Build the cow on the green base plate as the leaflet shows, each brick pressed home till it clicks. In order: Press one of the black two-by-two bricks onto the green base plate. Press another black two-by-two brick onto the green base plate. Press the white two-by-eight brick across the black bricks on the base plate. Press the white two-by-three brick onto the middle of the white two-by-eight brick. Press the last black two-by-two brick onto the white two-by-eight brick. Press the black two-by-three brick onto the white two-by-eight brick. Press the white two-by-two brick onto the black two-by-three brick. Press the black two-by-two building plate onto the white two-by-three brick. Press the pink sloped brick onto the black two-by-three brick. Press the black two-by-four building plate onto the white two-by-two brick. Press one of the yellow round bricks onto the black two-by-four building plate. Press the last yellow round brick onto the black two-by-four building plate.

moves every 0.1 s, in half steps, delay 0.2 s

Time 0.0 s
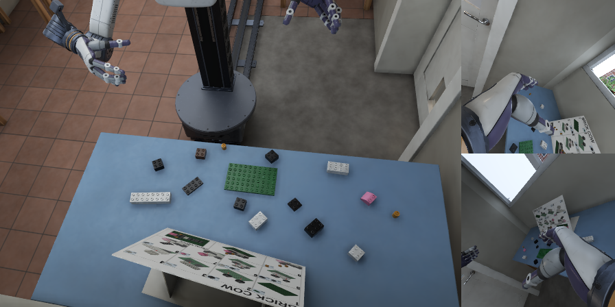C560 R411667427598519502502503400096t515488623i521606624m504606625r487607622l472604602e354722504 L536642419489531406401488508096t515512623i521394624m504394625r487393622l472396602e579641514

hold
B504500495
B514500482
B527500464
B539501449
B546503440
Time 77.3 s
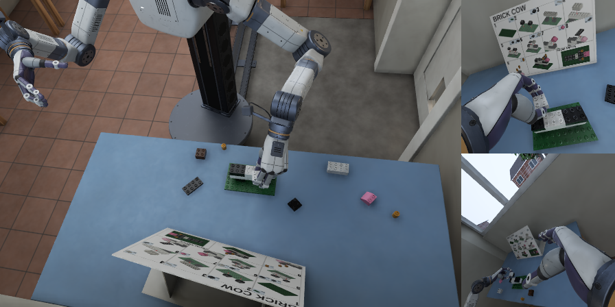C560 R364668410593519470469503405096t515488623i521606624m504606625r487607622l472604602e335722501 L498728364464593493503509600026t515473624i523432625m506432625r490458556l478458551e548708464

L466514526500512500500
hold
L496504501501502502500
hold
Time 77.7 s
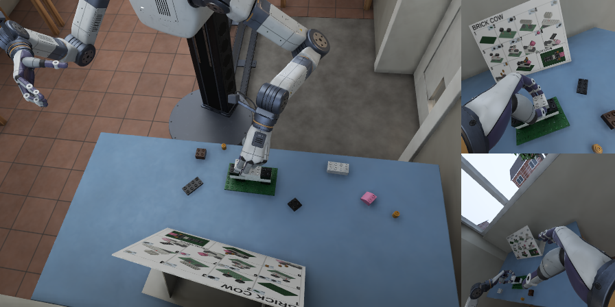C560 R364668410593519470469503405096t515488623i521606624m504606625r487607622l472604602e335722501 L487729373464593497515509598026t515473624i523432625m506432625r490458556l478458551e548709467

hold
hold
L502506499501502504500
L500512500504504505500
L500512500
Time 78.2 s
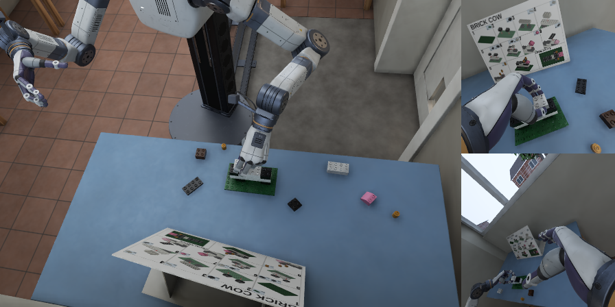C560 R364667410593519470469503405096t515488623i521606624m504606625r487607622l472604602e335722501 L487729373463593497515509598026t515473624i523432625m506432625r490458556l478458551e548709467

L500506500
L500504500
L500504500
L500502500
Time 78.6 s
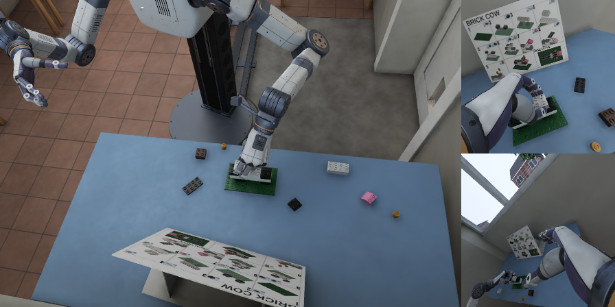C560 R364667410593519470469503405096t515488623i521606624m504606625r487607622l472604602e335722501 L487731373461592499517508598026t515473624i523432625m506432625r490458556l478458551e548710468

hold
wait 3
L501500502498500501500
L501498502
hold
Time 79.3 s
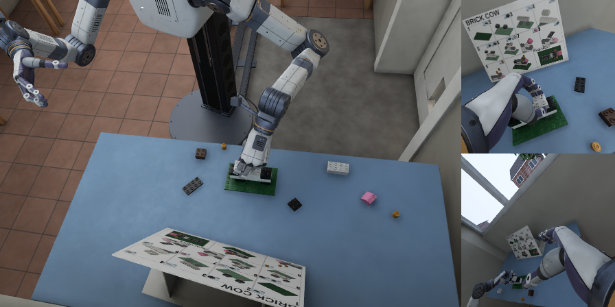C560 R364667410593519470469503405096t515488623i521606624m504606625r487607622l472604602e335722501 L487731373461592499517508598026t515473624i523432625m506432625r490458556l478458551e548710468

hold
hold
L500504500
L500508500
L500514500
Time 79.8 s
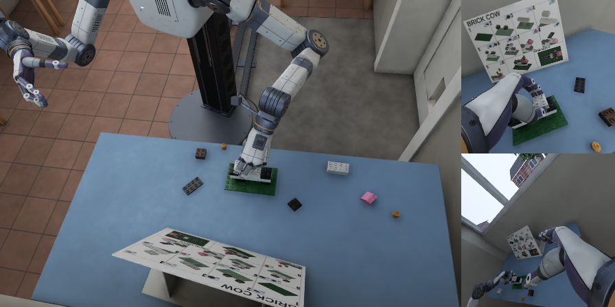C560 R364668410593519470469503405096t515488623i521606624m504606625r487607622l472604602e335722501 L487731373461592499517509598026t515473624i523432625m506432625r490458556l478458551e547710468

L500520500
L500526500
L500530500
L500528500
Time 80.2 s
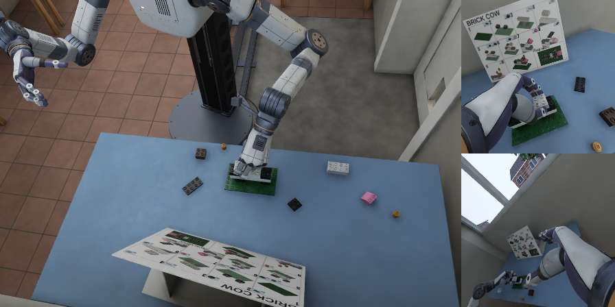C560 R364667410593519470469503405096t515488623i521606624m504606625r487607622l472604602e335722501 L487732373461592498517509598026t516473624i523432625m506433625r490458556l478458551e547711469

hold
hold
L500514500t501478493i499511497m500510497r500499500
L500502500t500492498i500504499m500503499r500499500
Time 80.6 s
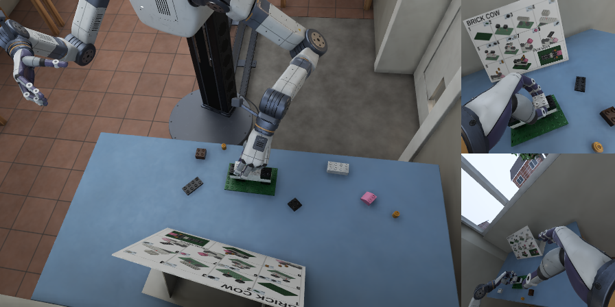C560 R364667411593519470469503405096t515488623i521606624m504606625r487607622l472604602e335722501 L487733373460592497517510598025t516473624i524432625m506433624r490458556l478458551e547711469

L500502500t500501500i500499500m500499500r500501500
L498502501t500503500i500497500m500497500r500501500
Lt500504500i500495500m500495500
L500498500t499518500i500483500m500483500r500502503l501502502
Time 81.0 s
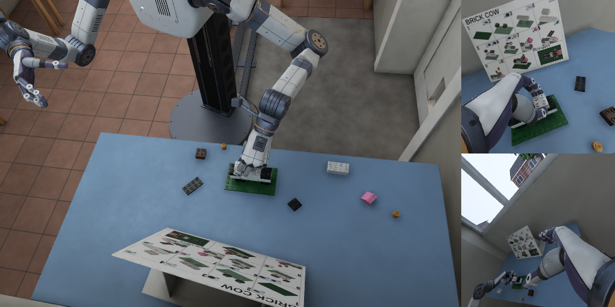C560 R364668410593519470469503405096t515488623i521606624m504606625r487607622l472604602e335722501 L487733373461592499517509598029t516475624i524431625m506431625r490458556l478458551e547711469

L500492500i500485500m500485500r500501506l500501503
L500484500t499511500i500491500m500490500r500501506l500501504
L500474500r500500503l500501503
L500466500r500500502l501502504e509484489
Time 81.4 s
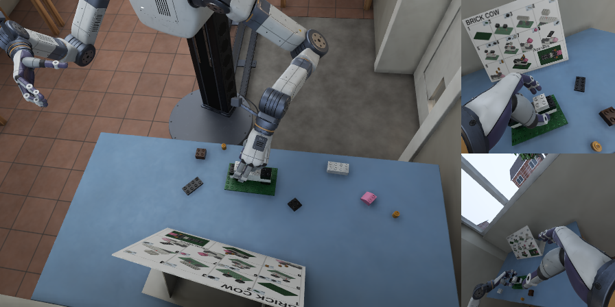C560 R364667410593519470469503405096t515488623i521606624m504606625r487607622l472604602e335722501 L487732373461592499517509598060t515491624i524415625m506416625r490460561l478459554e547711469

L500466500r500500502l501501504e509484489
L500474500e508488491
L500486500r500500502
hold
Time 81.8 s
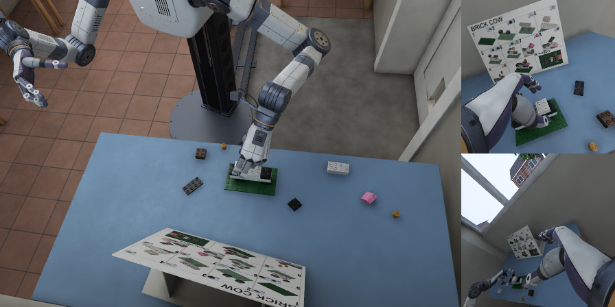C560 R364667410593519470469503405096t515488623i521606624m504606625r487607622l472604602e335722501 L487725373461592499517509598062t515492624i524415625m507415625r490460564l479461558e549708467

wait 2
Lt500502501i499497501m499505499
Lt500508501i496490501m498521490r500500501
Lt500515500i494484500m499535472
Lt500517498i494484498m501533458
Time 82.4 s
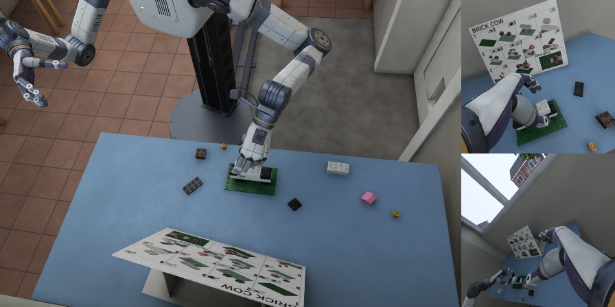C560 R364667410593519470469503405096t515488623i521606624m504606625r487607622l472604602e335722501 L487724373461592499517509598062t515492625i524414626m506416625r490460565l479461559e549707466

Li495490498m502519466
hold
Lm500502493
Lm500500495
